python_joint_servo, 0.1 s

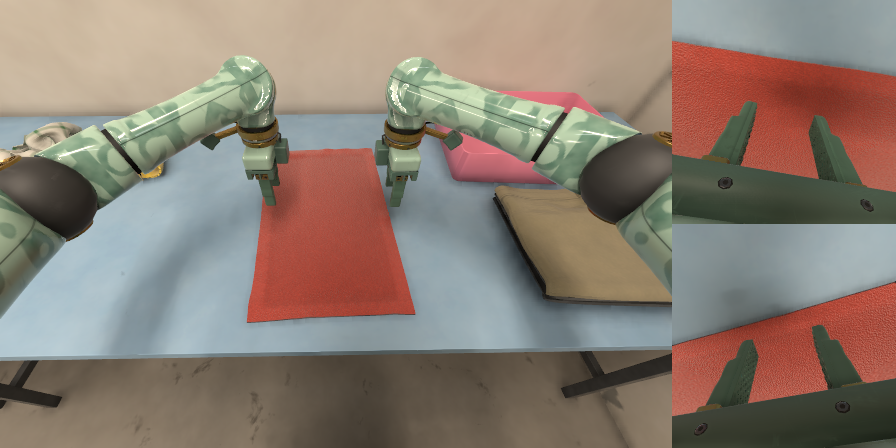R joints 94 18 -85 66 118 -111 -7, 607 -120 83, -1 -2 -100, -100 -2 1, 52. L joints 88 19 -74 66 115 -118 -5, 609 132 84, -2 0 -100, 100 1 -2, 50. Torso joints 256. Base. Head 0 50. Camera 179 0 486, 64 0 -77, 0 -100 0
right.servo_j([1.635, 0.313, -1.477, 1.150, 2.060, -1.936, -0.126])
right.gripper.move(0.052)
left.servo_j([1.541, 0.326, -1.293, 1.151, 2.001, -2.067, -0.082])
left.gripper.move(0.050)
torso.move(0.256)
base.move(0.000, 0.000, 0.000)
head.move(-0.002, 0.872)

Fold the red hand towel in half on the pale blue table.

right.servo_j([1.628, 0.305, -1.474, 1.134, 2.038, -1.925, -0.140])
left.servo_j([1.534, 0.318, -1.290, 1.136, 1.974, -2.052, -0.098])
